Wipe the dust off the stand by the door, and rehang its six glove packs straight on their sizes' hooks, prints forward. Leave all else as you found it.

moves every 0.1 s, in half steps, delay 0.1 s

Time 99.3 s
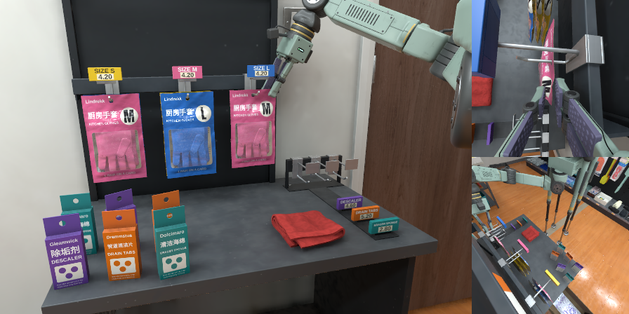C514 R525510475455589507478481596014e611494413

R500500500500500500500
hold
hold
hold
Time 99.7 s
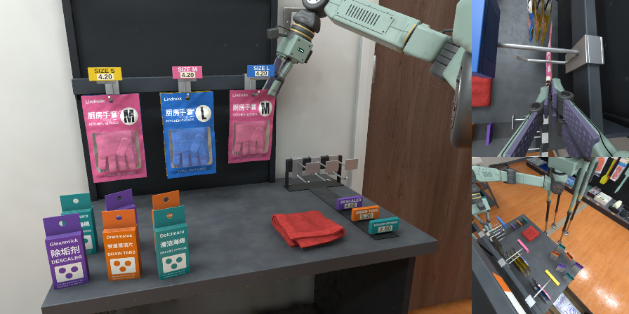C514 R525510475455589508478480596002e611495413

hold
hold
R501500498
R503498495496500498500
R504498488492500498500
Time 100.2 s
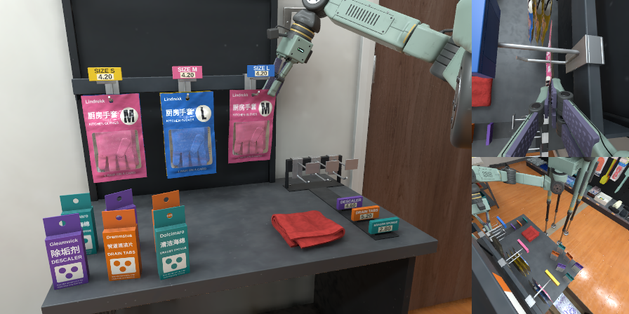C514 R525510475455589508478481596001e611495413

R504498484488500496500
R505498482486500497500
R504498479486500497500
R504498479486500497500
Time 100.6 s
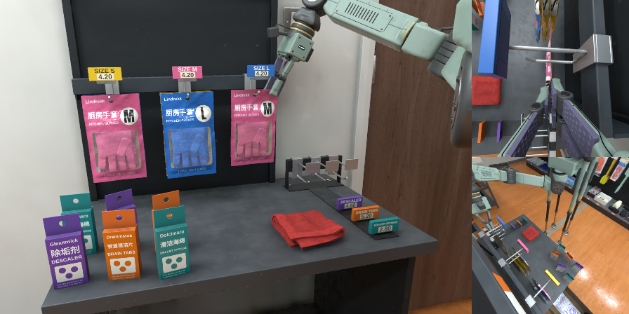C514 R526510471457590500478489597001e610494414

R504496479486500497500
R505494480488500496500
R507492477
R507488472498500499500
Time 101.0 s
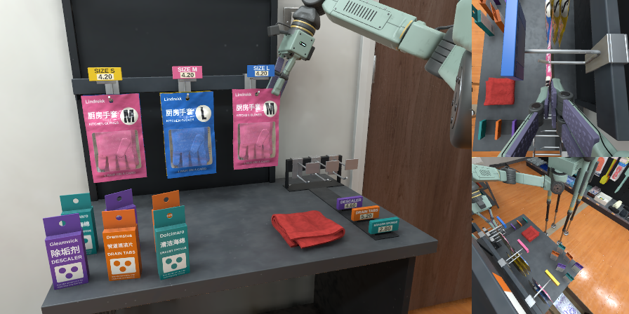C514 R527509467459591491478499597001e609493414

R511490461e527500487
R512494445e537502480
R514498428e547508474
R506498418497498501500e541508476
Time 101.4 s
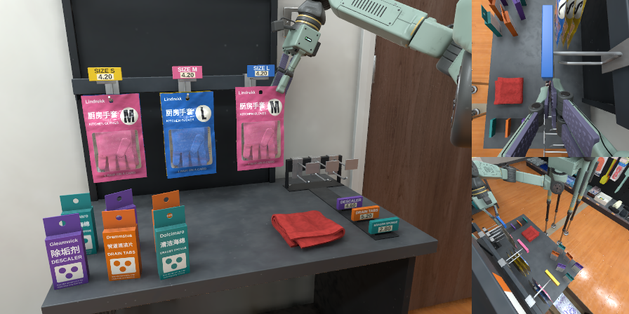C514 R529507456459591492478499598001e617493410

R475498429
R438500451
R408500465
R394500471e437480531
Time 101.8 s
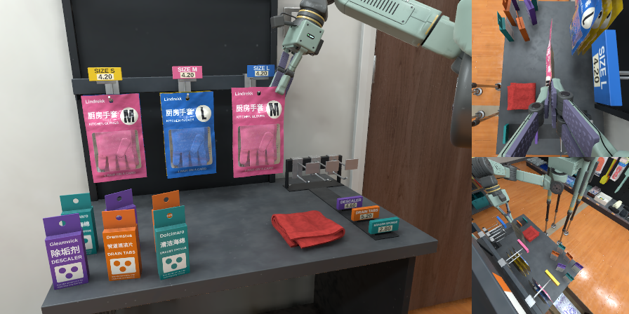C514 R524507444459591490477500597001e618494409

R392500475e434478529
R390498474e427480528
R387500475e419480527
R389500476e415478522
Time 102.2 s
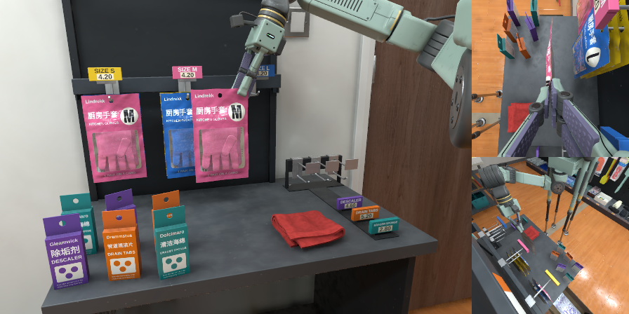C514 R500507438459591490477501597001e602489416

R392498475
R392498475
R389500476
R387500475e404482503
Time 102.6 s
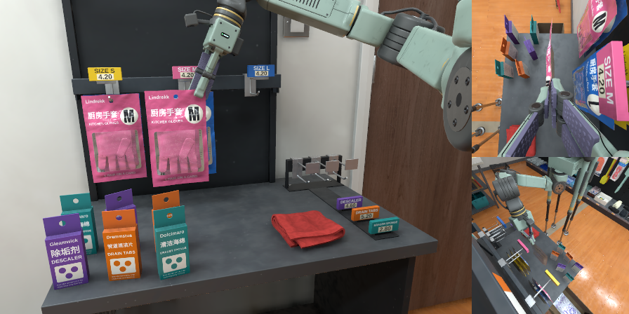C514 R477507432459591490477501597001e583485420

R389500476
R395498481
R411500502
R430500528
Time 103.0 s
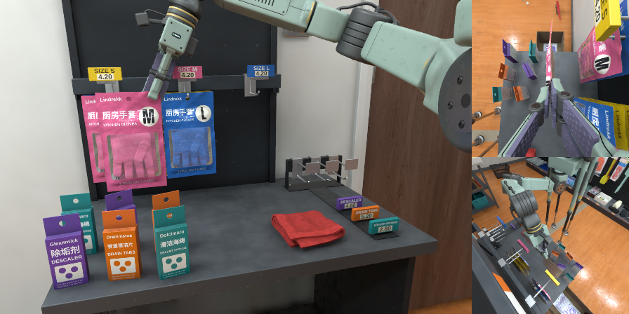C514 R453507427460591489477501597001e562482420

R452500552
R472500564e456496489
R484500559502498501500
R489498539502496501500
